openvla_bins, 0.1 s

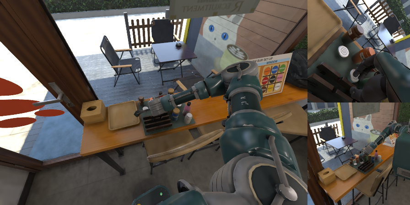R 11 61 740, 19 59 79, -26 -74 62, 22, tips 16 29 124, 24 65 126, 7 65 125, -10 40 66, -21 39 60. Base. Head -25 50. Camera 1614, 0 -64 -77

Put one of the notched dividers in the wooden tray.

128 128 128 128 128 128 57 128 128 128 128 128 128 128 128 128 128 128 128 128 128 128 128 128 128 128 128
